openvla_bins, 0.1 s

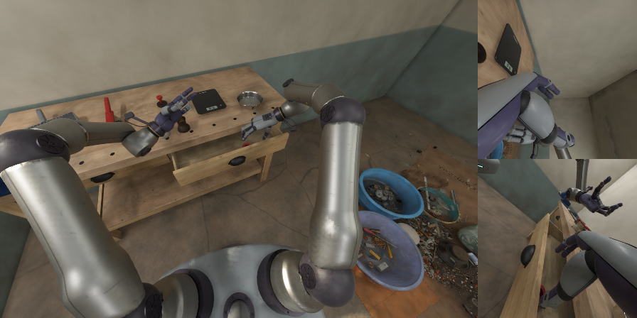R 76 -108 790, -27 47 84, -95 2 -32, 96, tips 16 -5 137, 28 108 138, 6 107 138, -11 30 87. L -186 -225 578, 83 -41 -38, -5 63 -78, 90, tips 16 2 137, 27 -104 138, 5 -105 138, -11 -31 88. Camera 1436, 0 -61 -80

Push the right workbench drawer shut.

135 139 120 124 126 141 232 128 128 128 128 128 128 128 128 128 128 128 128 128 128 128 128 128 128 218 128 128 128 128 128 128 128 128 128 128 128 128
